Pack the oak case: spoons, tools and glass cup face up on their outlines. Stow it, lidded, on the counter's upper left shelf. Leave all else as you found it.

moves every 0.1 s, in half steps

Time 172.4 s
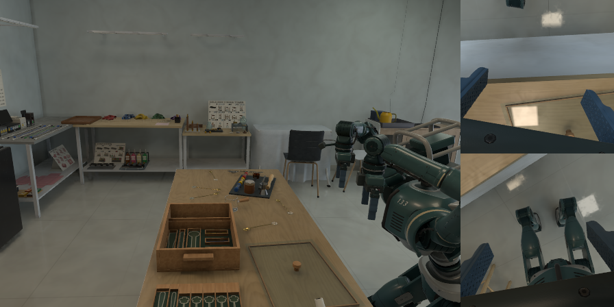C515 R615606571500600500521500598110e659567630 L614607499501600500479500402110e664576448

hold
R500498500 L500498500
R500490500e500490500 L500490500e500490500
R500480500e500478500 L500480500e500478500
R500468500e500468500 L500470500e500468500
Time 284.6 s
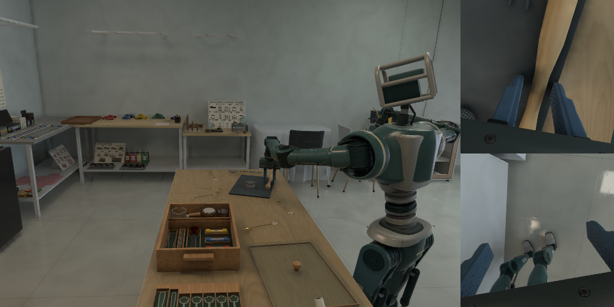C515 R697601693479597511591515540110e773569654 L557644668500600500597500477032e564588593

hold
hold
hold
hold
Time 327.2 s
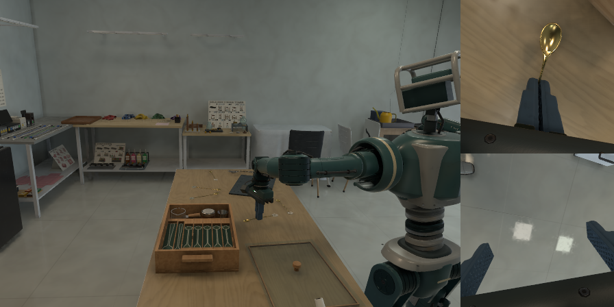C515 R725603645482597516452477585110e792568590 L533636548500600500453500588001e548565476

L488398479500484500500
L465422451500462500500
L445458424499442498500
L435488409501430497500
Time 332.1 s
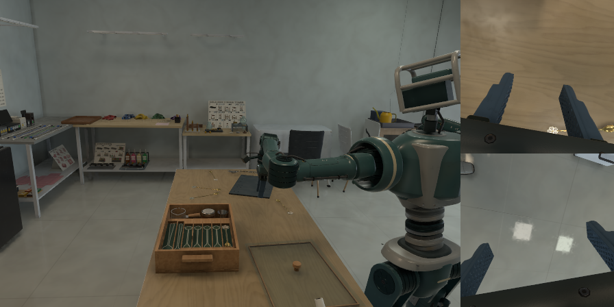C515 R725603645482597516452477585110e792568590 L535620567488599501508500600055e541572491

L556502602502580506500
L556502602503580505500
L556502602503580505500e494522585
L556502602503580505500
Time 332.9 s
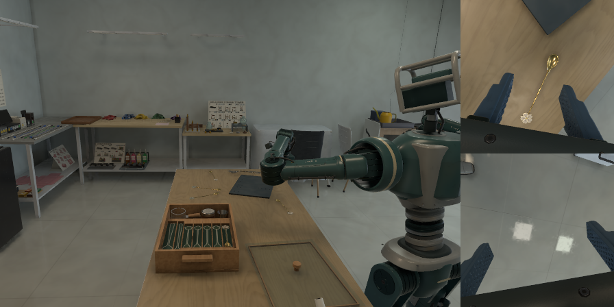C515 R725603645482597516452477585110e792568590 L558621607493598518592500538055e541582526

L519500533504526502500
L510500515503512501500
L502500503500504500500
hold
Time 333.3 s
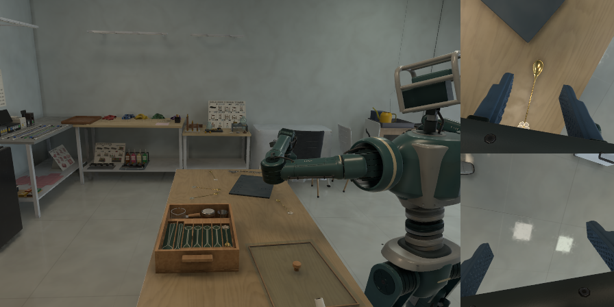C515 R725603645482597516452477585110e792568590 L560621611494598520596500526055e541583530

hold
L501510494497500499464
L504522488494500499500
L507540478491500497500
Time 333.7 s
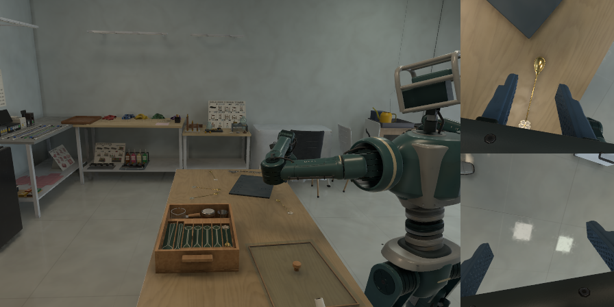C515 R725603645482597516452477585110e792568590 L561624610495598517596500526040e541583530

L512554471485500496500
L514566464479500494500
L516572463479500494500
L512570468485500496500
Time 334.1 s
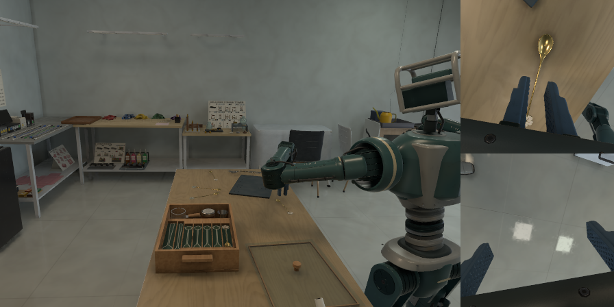C515 R725603645482597516452477585110e792568590 L564638602499600504596500526019e542587529

L509562477488500496500
L504546488
L502532496
L499520498
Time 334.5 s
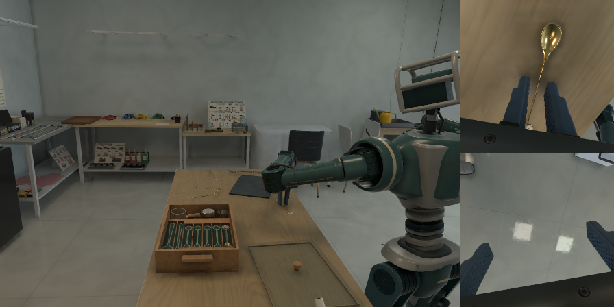C515 R725603645482597516452477585110e792568590 L565647600500600500596500526019e543591528

L500514500
L498506501
hold
L498500501500500500481
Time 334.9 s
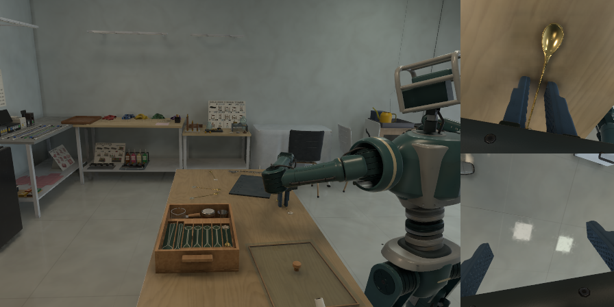C515 R725603645482597516452477585110e792568590 L565648600500600500596500526018e543591528

hold
hold
hold
hold
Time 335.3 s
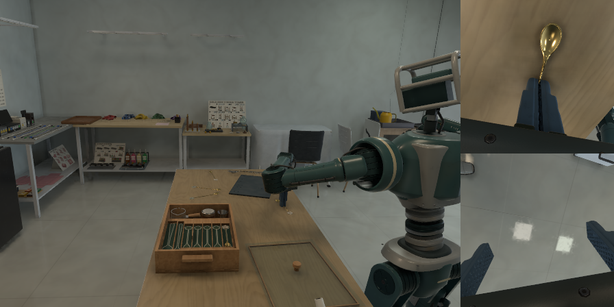C515 R725603645482597516452477585110e792568590 L565648600500600500596500526001e543591528

hold
L500486500
L500468500
L497440495500496500500
L490418485500486500500
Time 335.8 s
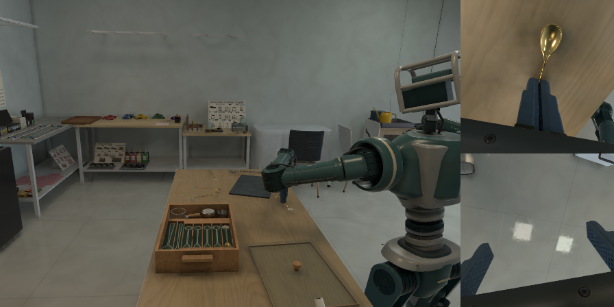C515 R725603645482597516452477585110e792568590 L565642600500600500596500527001e542589528

L474410464500468500500
L458418441500450500500
L445442421500434500500
L437466412500424500500
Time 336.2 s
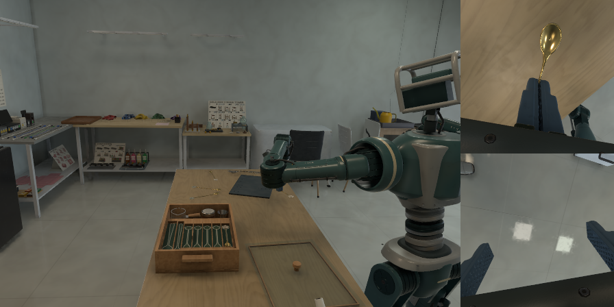C515 R725603645482597516452477585110e792568590 L557625589500600501582500558001e539582516

L433486410499418498500
L432496408499418498500
L434500407499418498500
L434500407500420500500
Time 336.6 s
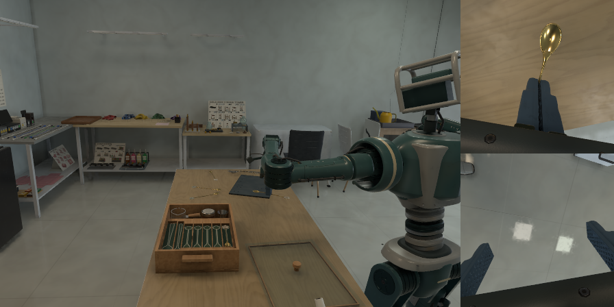C515 R725603645482597516452477585110e792568590 L543623569500600500535500594001e541574494

L434498407500418500500
L434498407500418500500
L432498408500418500500e533468430
L432498408500420500500e533474442
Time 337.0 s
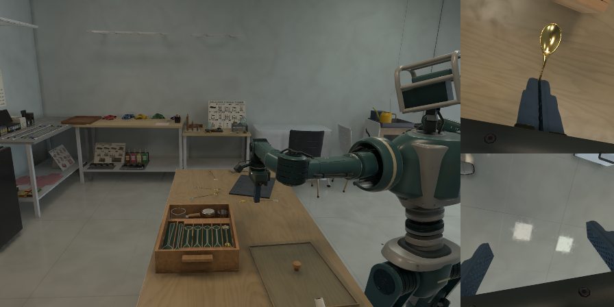C515 R725603645482597516452477585110e792568590 L528623550500600500476500597001e547565477

L433500410500420500500
L434500407497418499500
L432498408500418500500
L432498408500418500500
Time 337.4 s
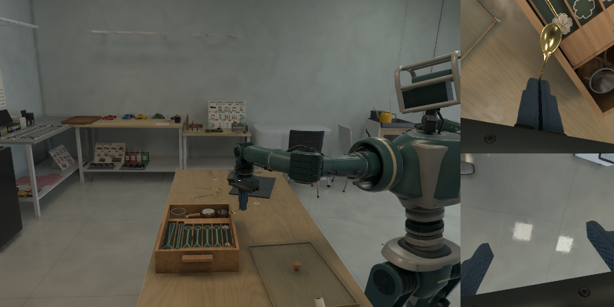C515 R725603645482597516452477585110e792569590 L514623531500600500425500567001e554560467

L434498407500418500500
L435498409500420500500e515494483
L441500419500430500500
L450500432500440500500
